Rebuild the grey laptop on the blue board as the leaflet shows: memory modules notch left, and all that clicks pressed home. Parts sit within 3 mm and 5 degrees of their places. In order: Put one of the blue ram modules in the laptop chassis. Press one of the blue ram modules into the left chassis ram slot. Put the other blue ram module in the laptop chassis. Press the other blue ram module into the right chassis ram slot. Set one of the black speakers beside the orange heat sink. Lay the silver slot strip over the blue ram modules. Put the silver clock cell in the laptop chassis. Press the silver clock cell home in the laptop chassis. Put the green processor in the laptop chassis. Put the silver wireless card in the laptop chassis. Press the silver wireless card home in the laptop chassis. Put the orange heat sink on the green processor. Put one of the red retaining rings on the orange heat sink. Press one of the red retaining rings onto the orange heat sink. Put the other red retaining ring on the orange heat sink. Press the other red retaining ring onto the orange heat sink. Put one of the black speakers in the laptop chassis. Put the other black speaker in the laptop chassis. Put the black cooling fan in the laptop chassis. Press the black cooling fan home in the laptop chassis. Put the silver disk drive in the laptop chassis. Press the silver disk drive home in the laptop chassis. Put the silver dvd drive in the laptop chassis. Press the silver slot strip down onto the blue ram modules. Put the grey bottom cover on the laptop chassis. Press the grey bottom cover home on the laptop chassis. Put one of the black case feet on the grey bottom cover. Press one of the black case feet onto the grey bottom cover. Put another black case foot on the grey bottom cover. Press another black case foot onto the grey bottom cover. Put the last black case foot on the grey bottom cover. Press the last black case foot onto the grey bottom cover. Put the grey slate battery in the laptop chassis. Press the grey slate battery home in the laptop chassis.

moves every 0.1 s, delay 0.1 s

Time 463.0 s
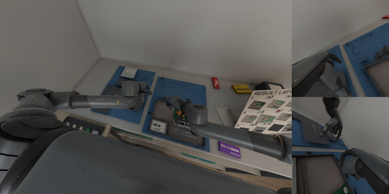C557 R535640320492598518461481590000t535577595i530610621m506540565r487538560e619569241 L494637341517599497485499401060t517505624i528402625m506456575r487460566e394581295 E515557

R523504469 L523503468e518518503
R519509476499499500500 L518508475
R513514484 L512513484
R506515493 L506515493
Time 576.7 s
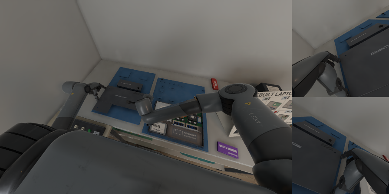C557 R493653333489599506537498593070t515488621i529606623m506544575r487540567e572570291 L408653356513599498484500401070t515513622i529397624m506456575r487460567e399608244 E515557

Rt506499500i500499500
Rt506500500 Lt504501500i500497499
Rt506501501
R497498500500500501500t506502501i500498500 Lt505501499
Rt506503502i500497501
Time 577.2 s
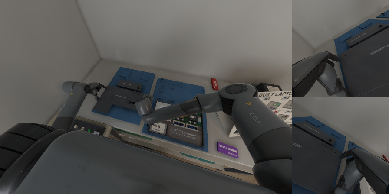C557 R493652333489599506537498593070t516488621i529605623m506544575r487540567e572570291 L408653356513599498483500401070t516511622i529394623m506456575r487460567e399608244 E515557

Rt506503501i499495501
Rt506504501i499494502 Lt506500501
Ri499493502 Lt506499501i500499500
Rt506504501i499493502 Lt506498501i500501500
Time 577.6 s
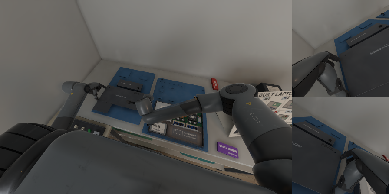C557 R493652333488599506537499593066t516490622i529602624m506544575r487540567e572570291 L408653356513599498483500401070t516511622i529393623m506456575r487460567e399608244 E515557

Rt506501500i499493502 Lt506498501
Lt506499500
Rt507499500i500495501
Lt506500500
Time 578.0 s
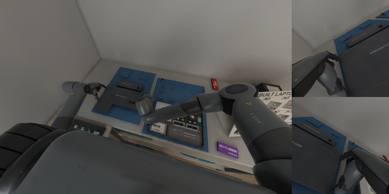C557 R493652333488599506537499593062t517491622i528596626m506544575r487540567e572570291 L408653356513599498483500401067t517509622i529394623m506456575r487460567e399608244 E515557

Rt507500500 Lt506499501
hold
Li500501501
Lt507500500
hold
Ri500499500 Li500502500
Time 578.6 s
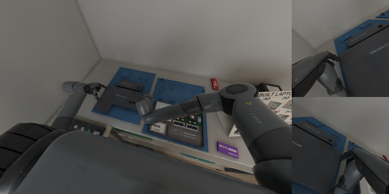C557 R493652333488599506537499593062t517491622i528595626m506544575r487540567e572570291 L408653356513599498483500401067t517509622i529394623m506456575r487460567e399607245 E515557

Rt507500500 Li500502500
Li500502500
Li500502501
Li499504501
Li499506502
Li499507502
